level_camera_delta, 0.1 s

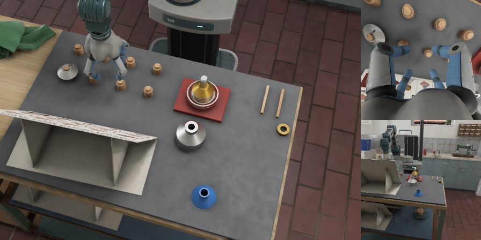R -220 1122 830, 0 100 0, 72 0 -69, 76, tips 0 -48 157, 48 0 157, 0 47 157, -47 0 157. Base. Camera 1238, 0 87 50, 100 0 0

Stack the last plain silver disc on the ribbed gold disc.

R447515516500512500501t500500500i500500500m500500500r500500500 B500500500
